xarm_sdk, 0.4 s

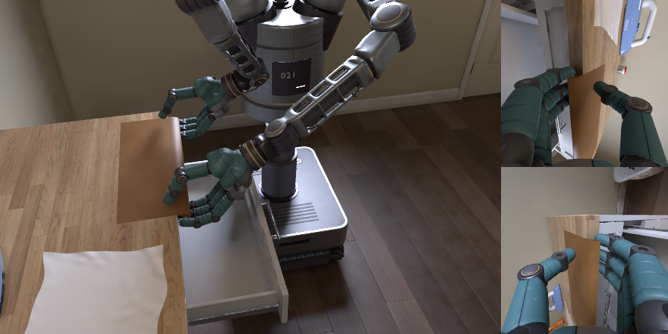R 258 -464 921, -11 -86 -50, 0 50 -87, 41, tips 0 -36 232, 37 34 234, 0 33 234, -37 34 234. L 700 -467 919, 9 -87 -49, 0 -49 87, 41, tips 0 36 231, 37 -33 234, 0 -33 235, -37 -38 235. Camera 1678 -430 1831, -76 13 -63, 19 98 -2
right.set_servo_cartesian([258.1, -463.7, 921.0, -119.8, -2.9, 174.5])
right.set_gripper_position(171)
right.move_thumb(0.0, -35.7, 231.6)
right.move_index(36.8, 34.3, 234.2)
right.move_middle(0.0, 33.2, 234.4)
right.move_ring(-36.8, 34.0, 234.2)
left.set_servo_cartesian([700.0, -467.2, 919.4, 119.5, -2.4, 4.4])
left.set_gripper_position(174)
left.move_thumb(0.0, 36.3, 231.4)
left.move_index(36.8, -32.7, 234.4)
left.move_middle(0.0, -33.3, 234.5)
left.move_ring(-36.8, -37.9, 235.4)

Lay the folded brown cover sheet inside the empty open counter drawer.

right.set_servo_cartesian([259.0, -457.6, 924.8, -119.5, -5.7, 168.9])
right.set_gripper_position(116)
right.move_thumb(0.0, -29.4, 231.5)
right.move_index(36.9, 27.9, 234.2)
right.move_middle(0.0, 25.3, 234.4)
right.move_ring(-36.9, 27.7, 234.2)
left.set_servo_cartesian([698.9, -461.1, 924.6, 119.5, -4.5, 8.3])
left.set_gripper_position(118)
left.move_thumb(0.0, 30.0, 231.3)
left.move_index(36.9, -25.0, 234.4)
left.move_middle(0.0, -25.3, 234.5)
left.move_ring(-36.9, -36.5, 233.9)
